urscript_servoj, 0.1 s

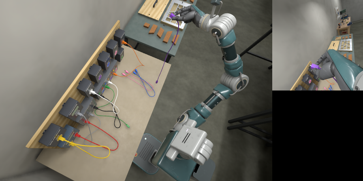R joints 21 123 23 83 -80 71 -89, 439 -461 759, 80 34 -49, 39 -92 1, 0, tips 16 36 124, 16 59 125, 7 45 63, -10 43 56, -22 42 51. Torso joints 778. Base. Camera 277 153 1211, 17 -37 -91, -81 -58 9
servoj([0.3579, 2.1469, 0.4044, 1.4516, -1.3951, 1.2351, -1.5496])
rq_move(254)
set_thumb([0.016, 0.036, 0.124])
set_index([0.016, 0.059, 0.125])
set_middle([0.007, 0.045, 0.063])
set_ring([-0.010, 0.043, 0.056])
set_little([-0.022, 0.042, 0.051])
set_torso([0.778])
set_base([0.000, 0.000, 0.0000])

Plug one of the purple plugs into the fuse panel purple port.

servoj([0.3627, 2.1474, 0.4038, 1.4565, -1.3953, 1.2385, -1.5467])
rq_move(255)
set_thumb([0.020, 0.068, 0.108])
set_index([0.022, 0.026, 0.108])
set_ring([-0.010, 0.043, 0.055])
set_little([-0.021, 0.042, 0.051])
set_base([0.000, 0.000, -0.0001])
